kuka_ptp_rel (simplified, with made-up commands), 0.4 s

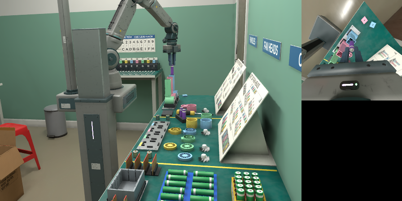R joints 49 24 12 105 -6 51 -79, 433 -305 1052, 0 0 -100, 70 -71 0, 17. Torso joints 581. Base. Camera -1434 -548 1285, 95 20 -24, 20 -98 -4

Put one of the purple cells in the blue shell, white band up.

PTP_REL {A1 -0.68, A2 3.54, A3 -0.75, A4 2.19, A5 -1.02, A6 -5.70, A7 0.85}
GRIP(0.0)
